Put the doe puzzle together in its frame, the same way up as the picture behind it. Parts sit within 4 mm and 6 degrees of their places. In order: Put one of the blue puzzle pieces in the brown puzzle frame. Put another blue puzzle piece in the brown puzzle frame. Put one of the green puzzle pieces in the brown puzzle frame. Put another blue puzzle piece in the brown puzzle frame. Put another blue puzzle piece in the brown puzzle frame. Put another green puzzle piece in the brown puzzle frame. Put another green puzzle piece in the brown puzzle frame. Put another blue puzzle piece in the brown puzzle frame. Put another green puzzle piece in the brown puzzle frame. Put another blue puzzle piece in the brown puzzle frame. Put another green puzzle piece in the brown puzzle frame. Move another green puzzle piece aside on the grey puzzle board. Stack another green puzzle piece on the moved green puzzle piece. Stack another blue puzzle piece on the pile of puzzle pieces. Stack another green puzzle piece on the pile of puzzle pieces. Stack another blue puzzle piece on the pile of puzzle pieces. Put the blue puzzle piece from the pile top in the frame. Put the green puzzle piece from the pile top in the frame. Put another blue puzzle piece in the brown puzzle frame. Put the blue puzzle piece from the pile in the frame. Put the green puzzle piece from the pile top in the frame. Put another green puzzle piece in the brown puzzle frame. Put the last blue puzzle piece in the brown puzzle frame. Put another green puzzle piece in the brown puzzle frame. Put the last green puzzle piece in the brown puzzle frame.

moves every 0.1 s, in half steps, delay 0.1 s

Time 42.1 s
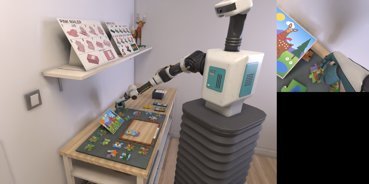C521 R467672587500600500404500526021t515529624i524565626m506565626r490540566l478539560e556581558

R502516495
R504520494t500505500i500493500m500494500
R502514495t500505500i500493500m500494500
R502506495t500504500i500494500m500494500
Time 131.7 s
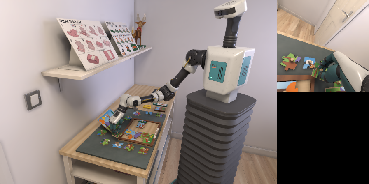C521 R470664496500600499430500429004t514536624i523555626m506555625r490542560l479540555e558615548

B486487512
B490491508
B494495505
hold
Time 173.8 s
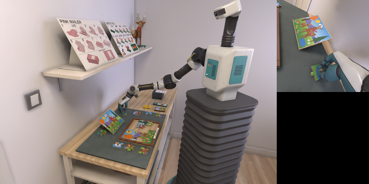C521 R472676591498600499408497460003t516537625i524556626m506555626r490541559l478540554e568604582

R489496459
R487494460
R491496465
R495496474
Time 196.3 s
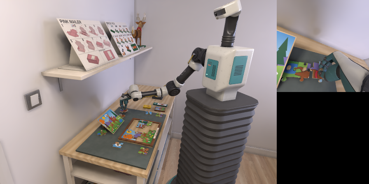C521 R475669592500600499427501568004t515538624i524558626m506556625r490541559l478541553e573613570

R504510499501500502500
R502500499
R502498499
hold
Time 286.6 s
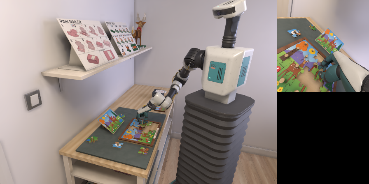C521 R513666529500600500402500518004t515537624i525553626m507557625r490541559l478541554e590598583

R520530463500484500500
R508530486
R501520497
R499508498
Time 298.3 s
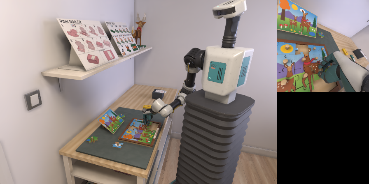C521 R522672534500600500449500586004t515536624i524556626m507555625r490542559l478540554e600617559

hold
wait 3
R500498496503500501500
R500498494509500501500
R501500491515498501500
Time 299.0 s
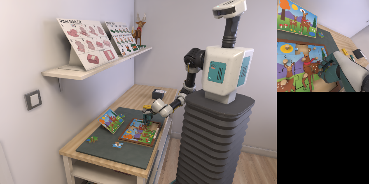C521 R522672534500600500449500586004t515536624i524556626m507555625r490542559l478540554e601617558

R502500489519498499500
R503500490519500499500
R500502494513500500500
R499504498
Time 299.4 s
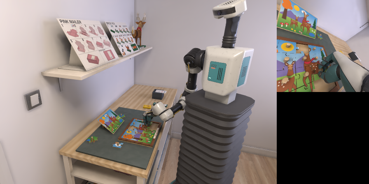C521 R522672533500599513449489585004t515536624i524556626m507555625r490542559l478540554e602621550

hold
R500500500
R499500498
R500500496
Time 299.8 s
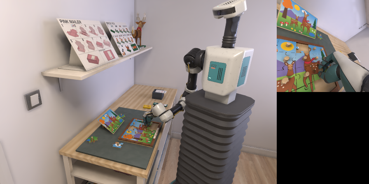C521 R522673533500599514448488585004t515536624i524556626m507555625r490542559l478540554e602621549

hold
hold
hold
hold
hold
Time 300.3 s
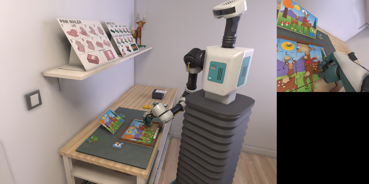C521 R522673533500599514448488585004t515536624i524556626m507555625r490542559l478540554e603621549

R499498498498500501500
R499500498494500500500
R500500500491500499500
R500498500491500499500
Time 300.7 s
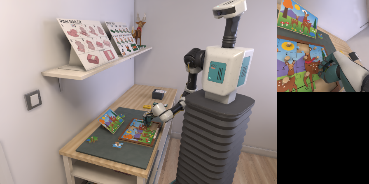C521 R522674533500599511448491585004t515536624i524556626m507555625r490542559l478540554e602621550

hold
R502498499497500499500
R502498499497500499500
R500498500496500500500
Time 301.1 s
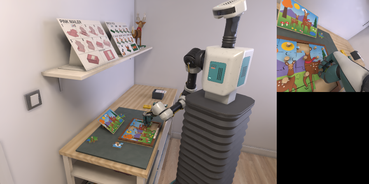C521 R522674533501600507448494585004t515536624i524556626m507555625r490542559l478540554e602620552

R496498500
R497498497497500499500
R499498496497500499500
R500498496496500500500
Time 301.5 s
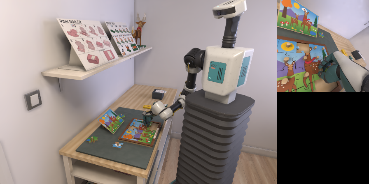C521 R522674533501600505448496586004t515536624i524556626m507555625r490542559l478540554e601619554

R502500499
R500502500497500499500
R501504502497500499500
R500504500
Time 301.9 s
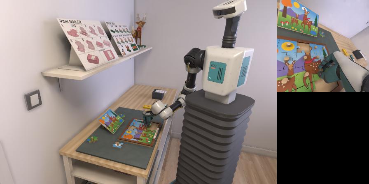C521 R522674533502600502448499586004t515536624i524556626m507555625r490542559l478540554e601619555

R500504500
hold
hold
hold
Rt501503499i499497499m500499500
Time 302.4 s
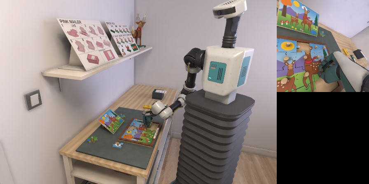C521 R522675534502600502448499586004t515536624i524555626m506555625r490542559l478540554e601618556

Rt500501500i500499500m500499500
Rt500499500i500501500m500501500
Rt500497500i500504500m500504500
Rt500495500i500507500m500507500
Rt500492500i500510499m500510500r500499503l500500502
Rt500496500i500507499m500507500r500498503l500500503
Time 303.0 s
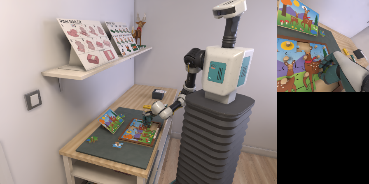C521 R522675534502600502448499586013t515532624i524560626m506560625r490542559l478540554e601618556

Ri499503500r500498504
R499492496r500499503
R498470494l500500502
R488452485500494500500r500500502
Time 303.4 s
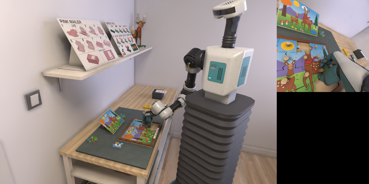C521 R522675534502600502448499586021t515529624i523565625m506565625r490539564l478540557e601618556

R463456458500472500500
R435476430500446500500r500501501l501499501
R421490414500428500500r500501501
R417496409500420500500
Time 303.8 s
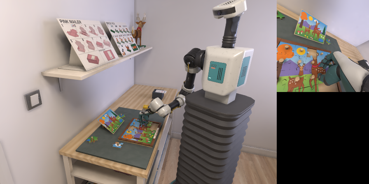C521 R516668527501600502434500575021t515529624i523565626m506565625r490539565l478540559e597620554

R417498409498418501500
R415498410496416501500
R416498412496416501500
R416498412498416501500
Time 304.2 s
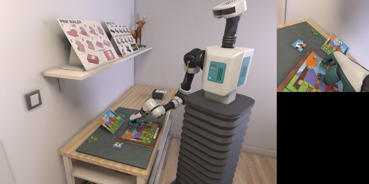C521 R497668507500600501403500523021t515529624i523565626m506565625r490540566l479539559e588622548

R417496409498416501500
R418496411498418501500
R422498418498428501500
R433502429498442501500
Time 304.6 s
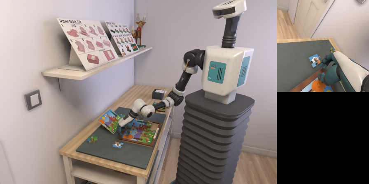C521 R483668492500600501403500474021t515529624i523565626m506565625r490540566l479539559e573622543

R456514452497466499500
R480524475498486501500
R497520493
hold
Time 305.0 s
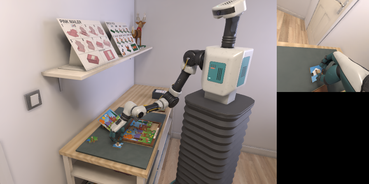C521 R473671482500600500414500449021t515529624i523565626m506565625r490540566l479539559e563622535

hold
hold
hold
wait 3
R503496501
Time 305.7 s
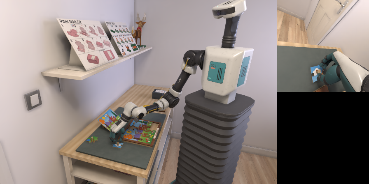C521 R473672482500600500414500449021t515529624i523565626m506565625r490540566l479539559e563622534

hold
hold
hold
R502508499t500504501i500495500m500496501
R503518501
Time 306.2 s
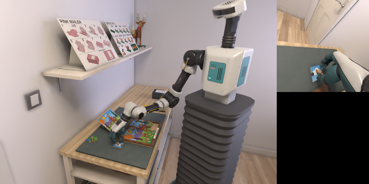C521 R473672482500600500414500449021t515529624i523565626m506565625r490540566l479539559e563622535

R503522501t500505500i500494500m500495500
R502516499t500506500i500494500m500494500
R502510499t500506500i500494500m500494500
Rt500505500i500494500m500495500
